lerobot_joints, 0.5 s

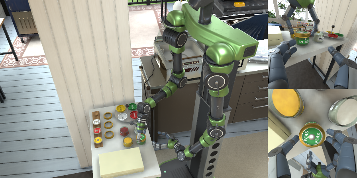R joints -20 -15 102 23 -54 140, 384 -74 921, 0 -2 -100, -62 -79 2, 74, tips 0 -45 144, 12 46 146, -12 46 146. L joints -29 -15 48 120 -72 -62, 278 -35 899, 71 -70 0, -70 -71 0, 87, tips 0 53 145, 12 -52 146, -12 -52 146. Torso joints 830. Base. Camera 765 1059 2336, -23 -74 -63, -94 33 -5
{"right_j1.pos": -20.5, "right_j2.pos": -15.3, "right_j3.pos": 101.8, "right_j4.pos": 23.0, "right_j5.pos": -53.7, "right_j6.pos": 140.0, "right_grip.pos": 59, "right_thumb_x.pos": 0.0, "right_thumb_y.pos": -45.0, "right_thumb_z.pos": 144.5, "right_index_x.pos": 11.5, "right_index_y.pos": 46.3, "right_index_z.pos": 146.3, "right_middle_x.pos": -11.5, "right_middle_y.pos": 45.9, "right_middle_z.pos": 146.3, "left_j1.pos": -29.3, "left_j2.pos": -14.5, "left_j3.pos": 48.1, "left_j4.pos": 120.1, "left_j5.pos": -71.7, "left_j6.pos": -61.5, "left_grip.pos": 69, "left_thumb_x.pos": 0.0, "left_thumb_y.pos": 52.9, "left_thumb_z.pos": 145.3, "left_index_x.pos": 11.5, "left_index_y.pos": -51.6, "left_index_z.pos": 146.4, "left_middle_x.pos": -11.5, "left_middle_y.pos": -51.6, "left_middle_z.pos": 146.4, "t1.pos": 830.4, "forward.pos": 0.0, "left.pos": 0.0, "turn_left.pos": 0.0}

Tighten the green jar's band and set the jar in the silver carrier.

{"right_j1.pos": -14.2, "right_j2.pos": -6.8, "right_j3.pos": 94.1, "right_j4.pos": 39.5, "right_j5.pos": -91.3, "right_j6.pos": 82.3, "right_grip.pos": 63, "right_thumb_x.pos": 0.0, "right_thumb_y.pos": -49.0, "right_thumb_z.pos": 145.5, "right_index_x.pos": 11.5, "right_index_y.pos": 47.6, "right_index_z.pos": 146.2, "right_middle_x.pos": -11.5, "right_middle_y.pos": 47.2, "right_middle_z.pos": 146.3, "left_j1.pos": -29.3, "left_j2.pos": -14.5, "left_j3.pos": 48.0, "left_j4.pos": 120.1, "left_j5.pos": -71.7, "left_j6.pos": -61.6, "left_grip.pos": 70, "left_thumb_x.pos": 0.0, "left_thumb_y.pos": 53.2, "left_thumb_z.pos": 145.3, "left_index_x.pos": 11.5, "left_index_y.pos": -52.0, "left_index_z.pos": 146.4, "left_middle_x.pos": -11.5, "left_middle_y.pos": -52.0, "left_middle_z.pos": 146.4, "t1.pos": 830.5, "forward.pos": 0.0, "left.pos": -0.1, "turn_left.pos": 0.0}
